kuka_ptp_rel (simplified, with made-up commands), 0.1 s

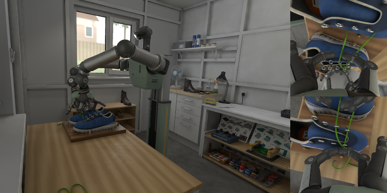R joints 91 28 -107 84 -50 28 138, 558 -13 886, -16 54 -83, 96 27 0, 0, tips 0 -8 130, 23 97 134, 0 5 132, -23 97 134. L joints 107 21 -124 87 -57 36 -11, 529 86 903, -25 -21 -94, 94 16 -29, 16, tips 0 18 129, 23 -102 129, 0 -16 130, -23 -102 129. Torso joints 713. Base. Camera 821 1224 1216, -53 -83 -17, -85 53 5

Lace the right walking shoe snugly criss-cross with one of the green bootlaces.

R: PTP_REL {A1 -0.01, A2 0.04, A3 -0.02, A4 -0.03, A5 0.02, A6 0.05, A7 -0.06}
L: PTP_REL {A1 0.03, A2 -2.50, A3 -0.82, A4 -2.26, A5 -1.12, A6 1.69, A7 -0.99}
L: GRIP(16.1)
